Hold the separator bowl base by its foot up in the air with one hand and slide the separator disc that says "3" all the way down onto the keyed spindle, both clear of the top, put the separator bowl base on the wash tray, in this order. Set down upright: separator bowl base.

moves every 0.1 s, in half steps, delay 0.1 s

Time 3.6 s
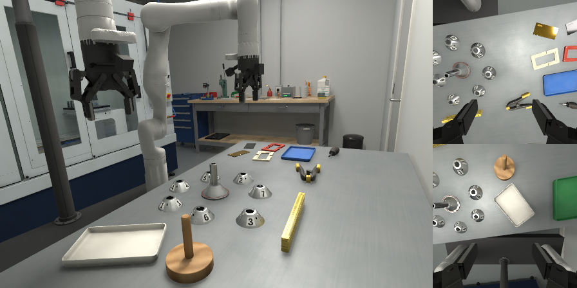C515 R441517393500600500438500421085e364448381 L529522486500600500562500579085e451445493

hold
R505502497504500499500 L497502497502506502500
R515506493510502498500 L492506490505514503500
R528512486517506494500 L484512481510526506500
R541516483527506492500 L476518474514538509500
R550520477533508491500 L470522466519546510500
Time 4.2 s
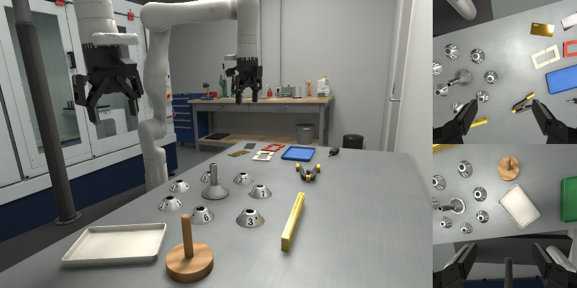C515 R447520390504599513436512424085e366449377 L526524483496600507576498565085e451445491

R556524474536510488500 L468522464521550510500
R556522474538510488500 L467522462521552510500
R558520473538508488500 L467524462521554512500
R560524473541508489500 L467524462523554509500
R558522473541510489500 L467522462521552504500
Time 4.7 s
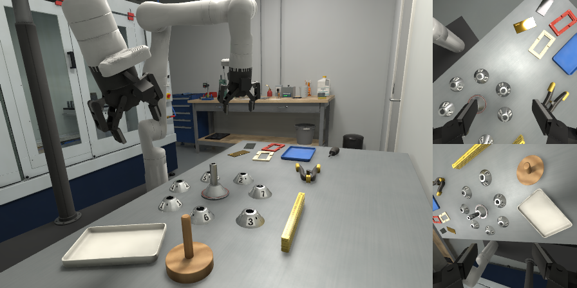C515 R463526383516588545433543439085e374453365 L516531472496595529598498519085e450446485

R557522471539508490500 L469522462522552499500
R558520475541506491500 L468522464524554497500
R559522471541508493500e551548434 L469522462523552495500
R557522471541508491487 L469522460522552495494
R558522473539506492500 L471526461521554493500
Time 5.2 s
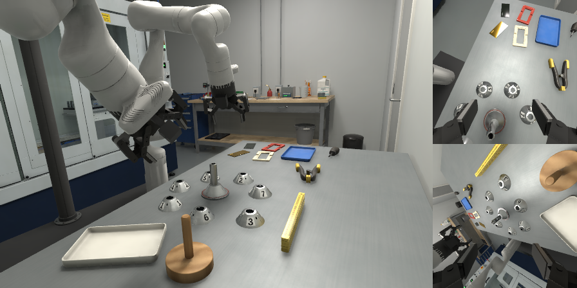C515 R479532376526564572434566465085e387465347 L508537462518587546595498468085e444446482

R557524471541506493461 L471528459521554491483
R558520473541506493500 L469532460520552488500
R559520471541506493460 L469540460517552484477
R558520473541504493464 L469544460515554483500
R557522471541502493477 L471544459512554481500
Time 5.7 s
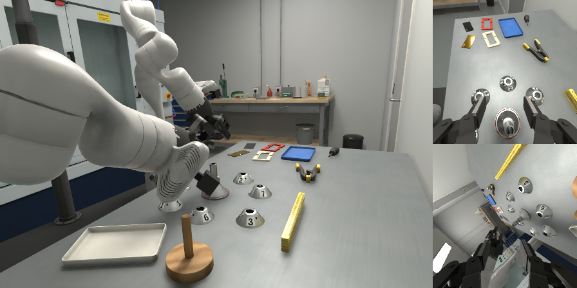C515 R495537368532532589437578495037e400489327 L499547451552574543565498424062e437446479

R556520474540502493500 L471542459512552481500
R552520474538504496500 L472540463513548483500
R541514481532504495500 L475532471510540488500
R528512486522502497500 L484522481504526491500
R517504492512502497500 L492512490503514495500
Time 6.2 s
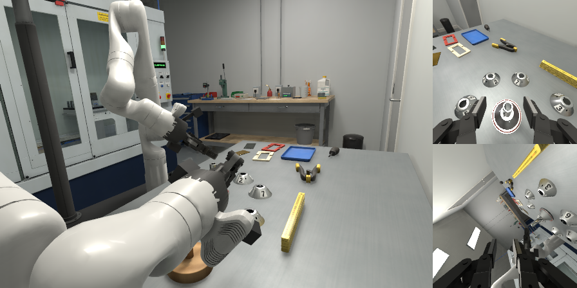C515 R507542361535503594440578519028e410518317 L493557442575561524530499405062e432448473

R508504498506502499500 L497506495502508498500
L500502498
R500502500502500500500
L500500500
R500500500
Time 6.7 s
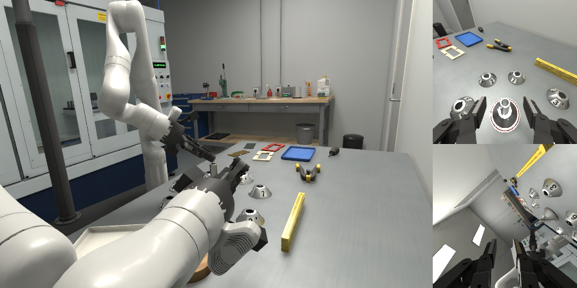C515 R508542361535500594441578522028e411520317 L492558441577560521527500404062e431448473

hold
hold
L502508502500500500497
L504516501500500500494
L507528503
L509536502500502500491
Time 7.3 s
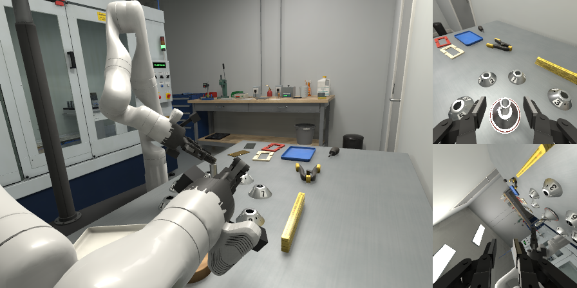C515 R508542361535500594441578522028e411520317 L493561441577560522527500404058e432449470

L513542503
L513544503500502500497
L511542504
L509538502
L506528501500502502500
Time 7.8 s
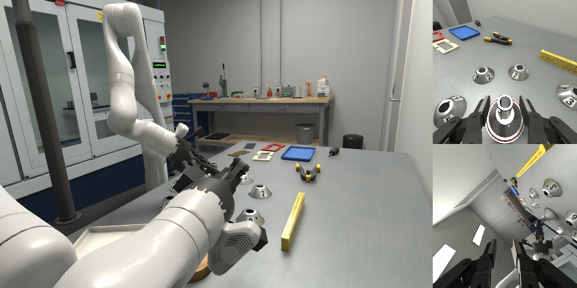C515 R508542361535500594441578522028e411520317 L496573442577560521526500403050e432454459

L506518501
L502510500
hold
hold
L500498500498500500460
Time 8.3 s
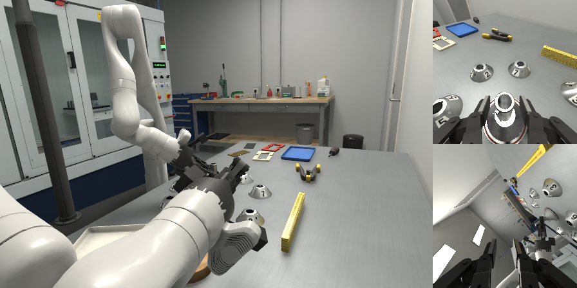C515 R508542361535500594441578522028e411520317 L497576442577560520525501403050e433455457

L500498500498500500460
L500500500500500500460
hold
L500500500500500500462
L500500500
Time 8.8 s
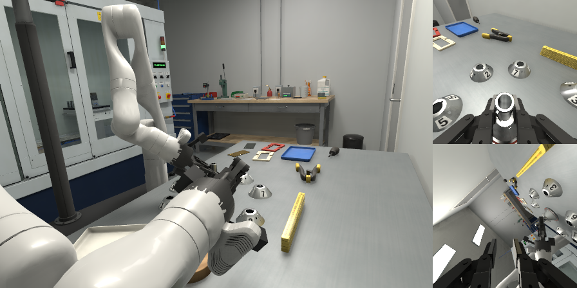C515 R508542361535500594441578522028e411520317 L497575442577561520525500403020e433455457

hold
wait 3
L500486500
L500468500
L501442496500502500500
L500428490498506502500
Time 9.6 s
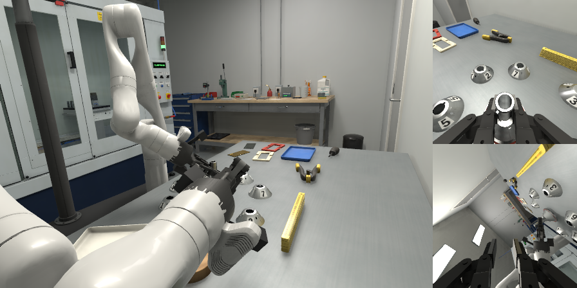C515 R508542361535500594441578522028e411520317 L497571442577561520525500403020e433451464

L502430473497512505500
R500502502 L505440458497518507500
L506452441498526511500
R498502502 L506458433497530513500
R498502502 L506462431495532513500
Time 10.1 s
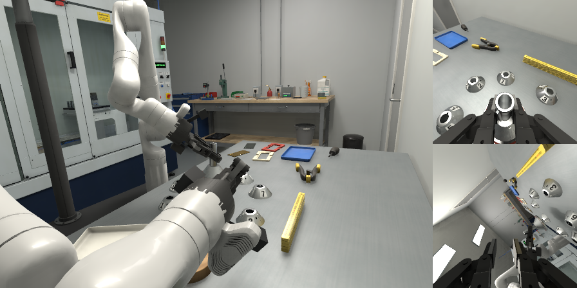C515 R508543361535500594441578522028e411520317 L498555431574567506508501400020e434445482

L504462436495530513500e517490552
R500500502 L506464441495528513500e522494544
R500502502 L504466442494528511500e514496536
R498504502 L504468444494526511500e512496528
L503470446496526511500e512498520
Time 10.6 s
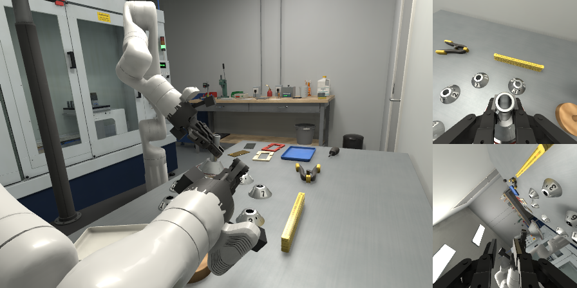C515 R508543362535500594441578522028e411520317 L500546414564576484480496402020e439443492

L504470450496524511500e512498516
R500500500 L504470450494524511500e515500513
R500502502 L504470450496522511500e520502508
R498502502 L502472453496522511500e525502503
R498502502 L502472451496524511500e531504501
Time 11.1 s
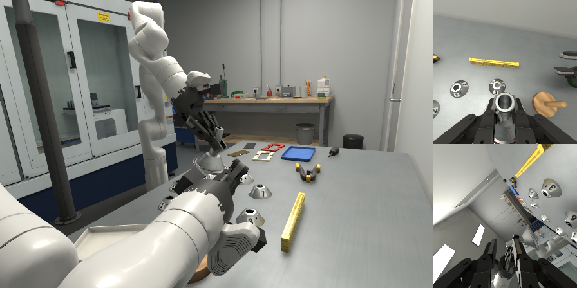C515 R508543362535500594441578522028e411520317 L501539400550581469459491409020e444444495

L505470450496524511500e539506500
R500502502 L505468446497526513500e553510497
R498504502 L503466440495528513500e571516495
L504462434495530515500e582524490
R500502500 L504464434495530515500
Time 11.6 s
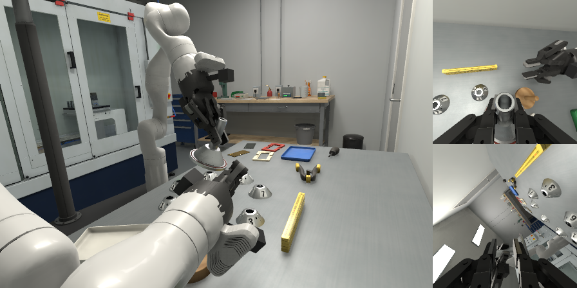C515 R507544362535500594441578522028e411519317 L502530384531585457439482423020e461447493

R500502502 L505468440495528515500
L504476454496522511500
R498500502 L502482471497514507500
L497490484497508505500
L498494492
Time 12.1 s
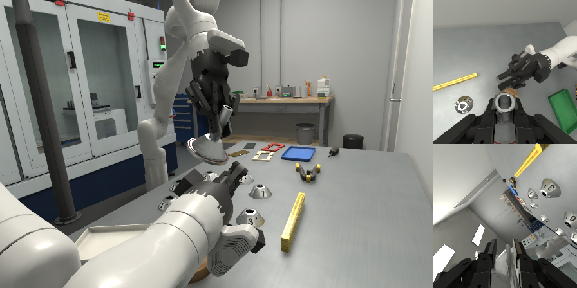C515 R507544363535500594441578522028e411519317 L503524371512586450426474437020e474453488

L502496498
hold
hold
hold
R499498504
R496496511
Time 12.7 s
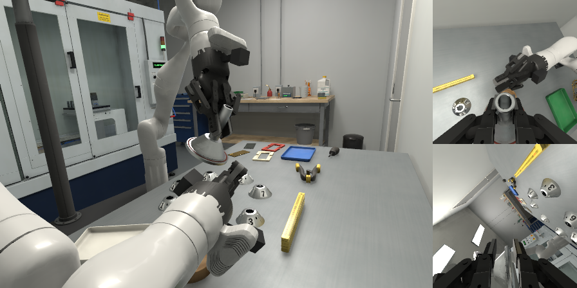C515 R507544363535500594441578522028e410519317 L503523371512585449426473438020e474454488

R494492520
R493490526498500498500
R492490528e497464515
R492490528
R494494520
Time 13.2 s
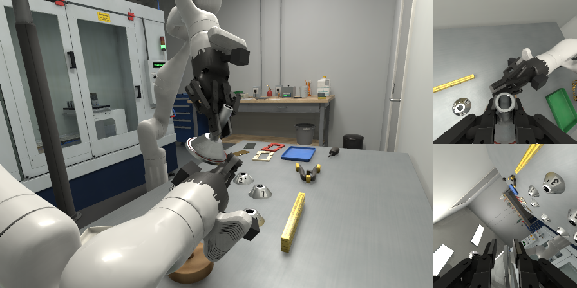C515 R505542369535500594442578522028e409511320 L503523371512585449426473438020e474454488

R495496513
hold
R498498502
hold
R500498500500500500472
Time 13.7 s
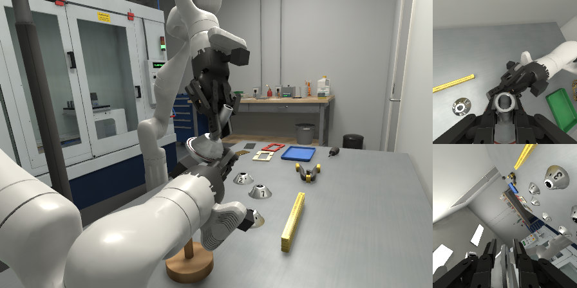C515 R505541372535500594442578522028e409509321 L503523371512585449426473438020e474454488

hold
hold
hold
hold
hold
hold
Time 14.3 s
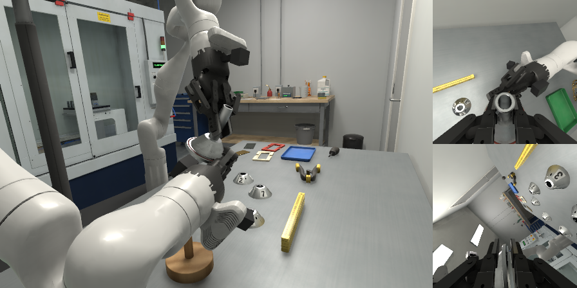C515 R505541372535501594442578522009e409509321 L503523371512585449426473438020e474454488

hold
hold
hold
L500500500500500500536
hold
hold
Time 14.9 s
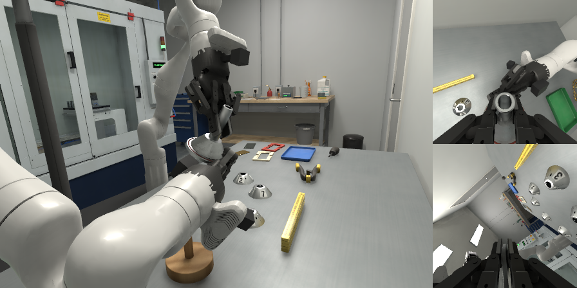C515 R505541372535501594442578521009e409509321 L503524371512586450426474438021e475454488

R500498500
hold
hold
hold
hold
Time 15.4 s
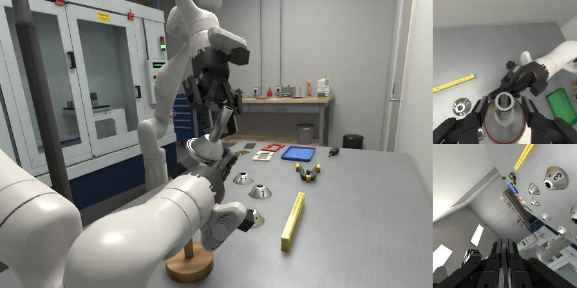C515 R505542372535501594442578521009e409509321 L503523371512586449426473438056e475454488

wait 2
L494492510
L490480521
L483462534
L477454544
L475446553
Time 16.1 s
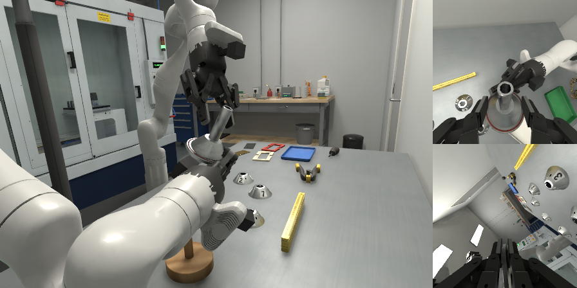C515 R505542372535501594442579521009e409509321 L500518377512585449426473438056e468450494

L473446557500500500497
L477452556500502500500
L482464551500506500487e466488542
L497496544498516498500e489496543
L512526534495524495484e505502542
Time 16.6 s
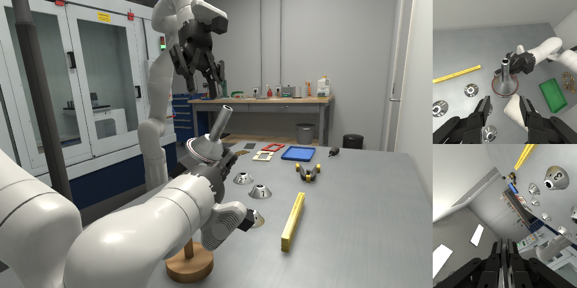C515 R505542372535501594442579521009e409509321 L494505391511585448424474441043e457445507

R500498500500500500500 L526554527494530493500e545514546
L533570521492536491477e588532555
L540582522490538492500e614548561
L540586522488540490486e619562558
L540588522488542490500e618572552
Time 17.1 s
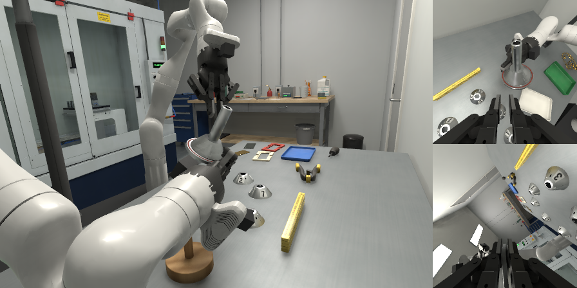C515 R505542372535501594442579521009e409509321 L502523398499580440407477471010e480455522

R500498500 L540588522490542490495e616584544
L540590522489542488500
L540588522489540488500
L540586522490538490500
L537582521492538490500e589620522
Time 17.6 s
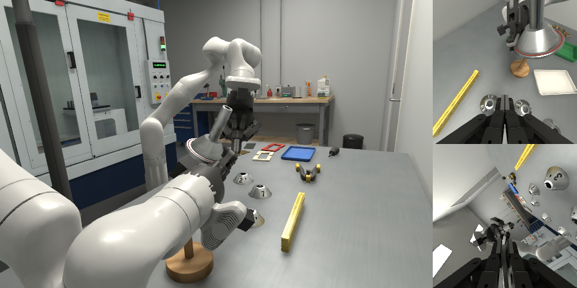C515 R505542372535501594442579521009e409509321 L513548404482574435402487512000e509482532

L537582521492538490500
L537580519492538490500
L532572518492532491500
L521552512495522495500
L512530508497514497500
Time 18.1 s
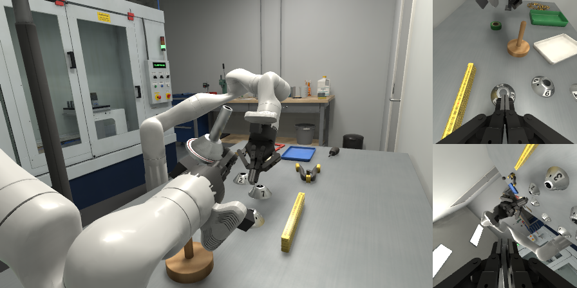C515 R505542372535501594442579521009e409509321 L523569410467570437411498545000e525511534

L504514501500508498500
L504506501
hold
hold
hold
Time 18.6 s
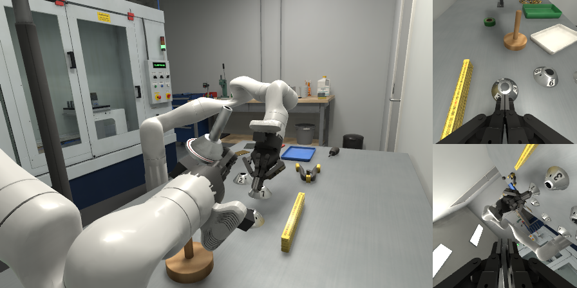C515 R505542372535501594442579521009e409509321 L524572410464570439413500550000e526513533

L496504493
L490508484
L482514471
L478520466
L478524464
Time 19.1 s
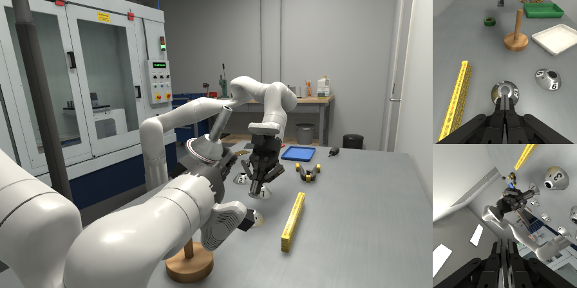C515 R505542372535501594442579521009e409509321 L522575405464570439413500550000e528513529

L484524473
L488520482
L496516491
L497514497
L500508500
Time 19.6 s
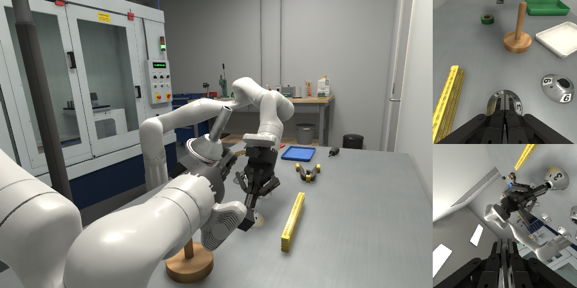C515 R505542372535501594442579521009e409509321 L518581400464571439413499550000e529515525

hold
L502500502500500498514
L500500500
L500500500500500500500
hold
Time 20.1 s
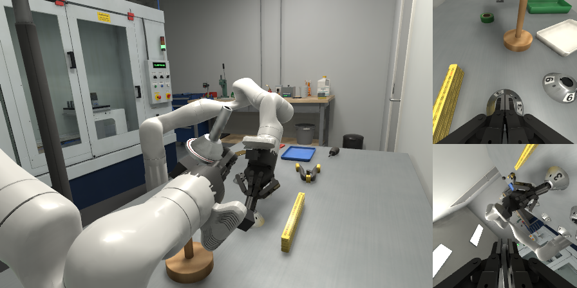C515 R505542372535501594442579521009e409509321 L518581400465571439413500550000e529515525

hold
hold
hold
hold
hold
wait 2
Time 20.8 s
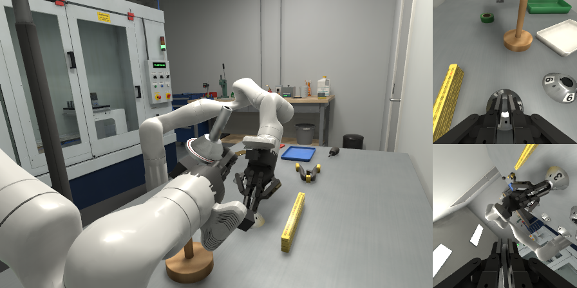C515 R505542372535501594442579521009e409509321 L518581400465571439413500550012e529515525

hold
L498488500
L498474500
L502454498500498500500e491478498
L503440495503494503500e489466494
L501422487506490507500e482448483
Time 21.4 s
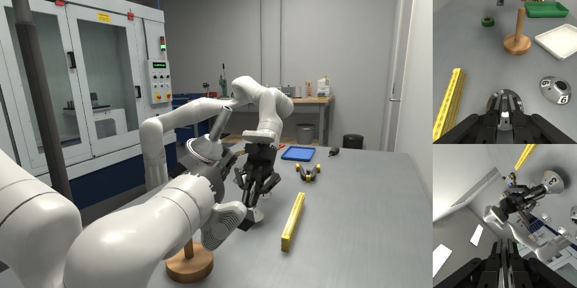C515 R505542372535501594442579521009e409509321 L519574400465571438413499548012e527510525

L500414480508484510500e478438474
L503410475513478514500e472432467
L507408474514474515500
L506404470514472517500
L506406470514472517500
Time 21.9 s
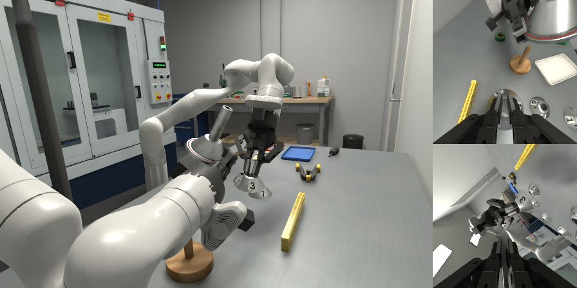C515 R505542372535501594442579521009e409509321 L520549394469573439406484529012e519491516

L504406471514474515500
L504404471514474515500
L506404470514472517500e468460437
L506408470514474517500e471470433
L506412472514474515500e470476429
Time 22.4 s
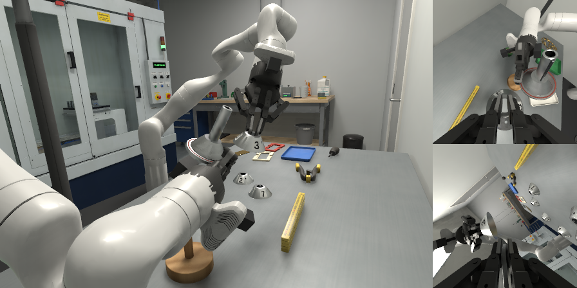C515 R505542372535501594442579521009e409509321 L521522385472576442406466500012e509478499

L503420475513476514500
L504442481510482510500
L503462487505488505500
L502482491503494503500
L501492496
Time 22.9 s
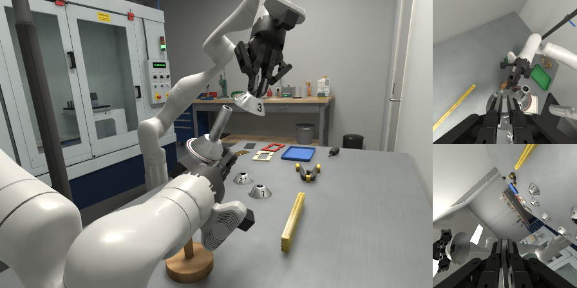C515 R505542372535501594442579521009e409509321 L522505380474579444412457481012e504475485

hold
hold
hold
L494498491
L484496481
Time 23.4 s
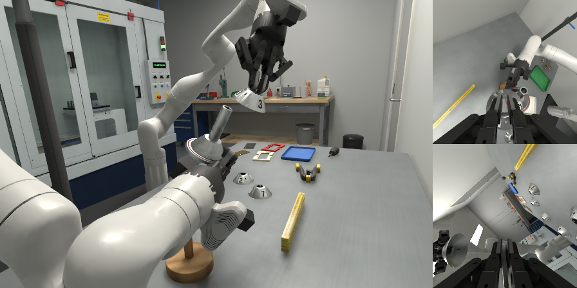C515 R505542372535501594442579521009e409509321 L522504380474579444412457480012e504475484

L471494469
L465492462
L463496463500500498500
L465504469
L472514484
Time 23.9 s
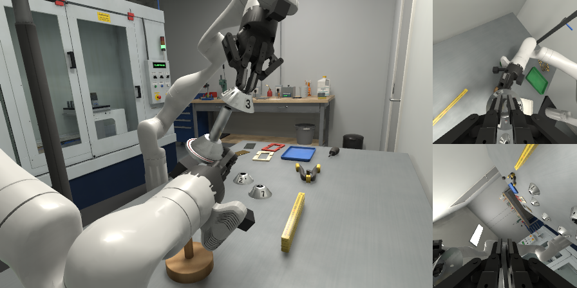C515 R505542372535501594442579521009e409509321 L513503371474579444412458481012e500474478

R500498500 L476522495
L486522503
L489520504
L493514504
L497506503
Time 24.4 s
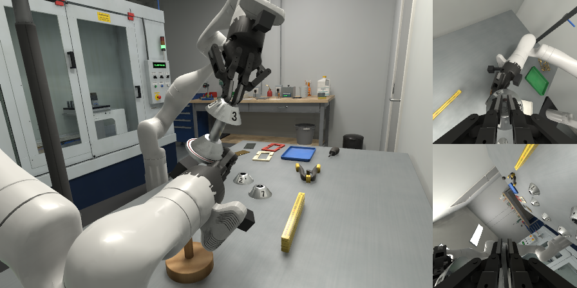C515 R505542372535501594442579521009e409509321 L508509370475579444411458481012e500472483

hold
L500500502
L500502502500500500493
L500502500500500500493
L498500500500500500493
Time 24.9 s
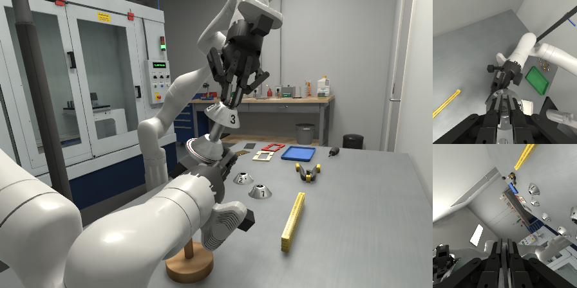C515 R505542372535501594442579521009e409509321 L508510370475579444411458481012e500472484

hold
hold
hold
hold
hold
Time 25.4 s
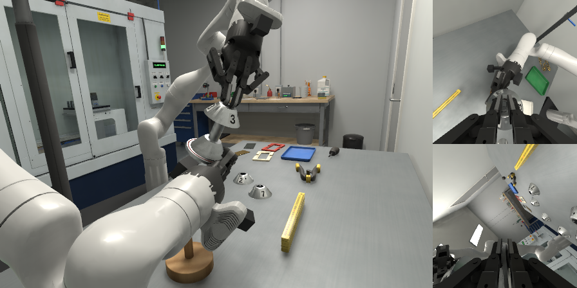C515 R505542372535501594442579521009e409509321 L508510370475579444411458481004e500472484

L500500500500500500495
hold
hold
hold
hold
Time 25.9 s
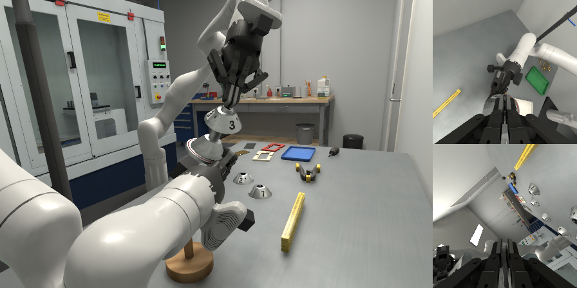C515 R505542372535501594442579521009e409509321 L508509370475579444411458481000e500472484

hold
hold
L502496500
L504492499500500500540
L503494497500500500540
L502498498500500500540
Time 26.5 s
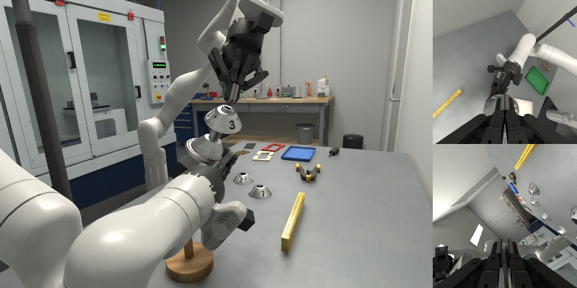C515 R505542372535501594442579521009e409509321 L508508370475579444411458481001e500472483

L500500500500500500540
L500498500500500500540
L500498500500500500540
L500500500500500500540
L498502500500500500530
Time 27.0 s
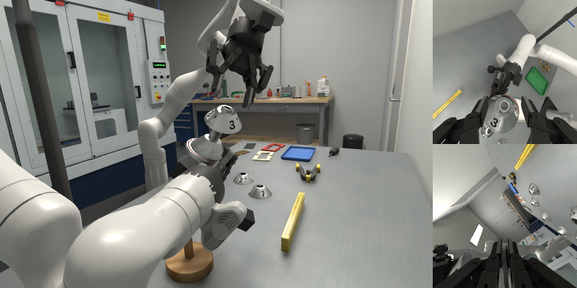C515 R505542372535501594442579521009e409509321 L508508370475579444411458481069e500472483

hold
L500498500
hold
L500500500
hold
hold
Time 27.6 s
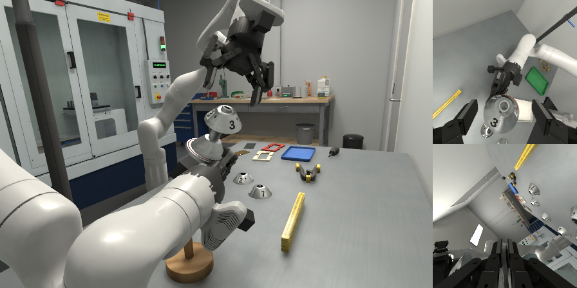C515 R505542372535501594442579521009e409509321 L508508370475579444411458481085e500472483

L498506500501498496500e499498504
L496512501504498489500
L492516502506498480500
L489522504507496474500
L488528503505496474500
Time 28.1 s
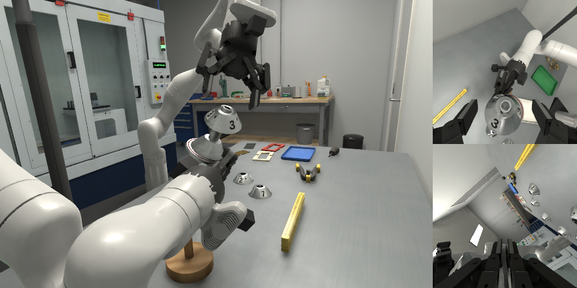C515 R505542372535501594442579521009e409509321 L507512370487583446407471478085e495467485

L491528506506496478500
L494526510505496487500
L491518508500498492500
L497514507
L497508505
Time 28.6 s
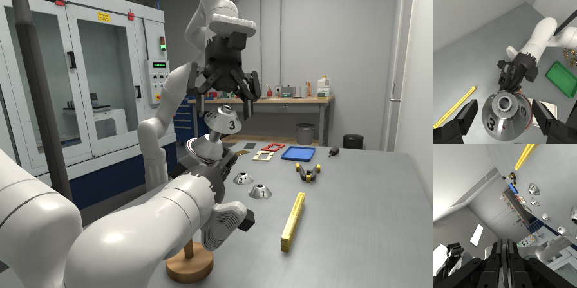C515 R505542372535501594442579521009e409509321 L505519372498586448405483475085e490462489

hold
hold
hold
L500500500502500500483
hold
hold
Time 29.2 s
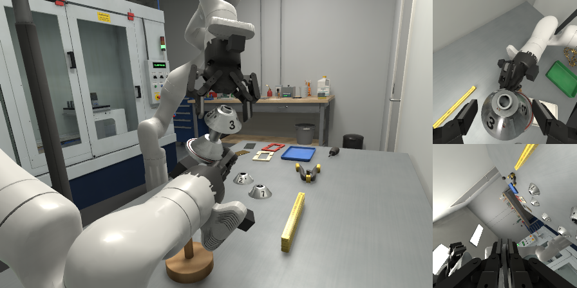C515 R505542372535501594442579521009e409509321 L505519372498586449405483475085e489462489

L500502500
hold
hold
hold
L498500500500500500493
L498500500500500500504
hold
L500500500
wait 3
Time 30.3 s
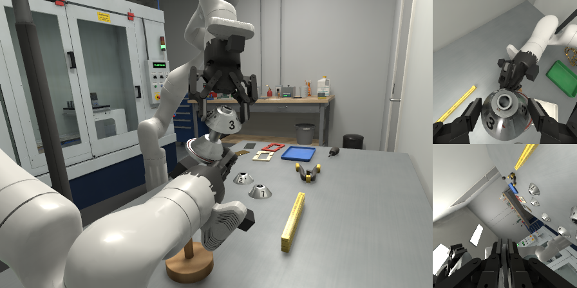C515 R505542372535501594442579521009e409509321 L504519372498586449405483475074e489462489

hold
L500500500497494503500
L500500498495486503500
L500500498493478504500
L499498496491472504500
L500498498491470504500
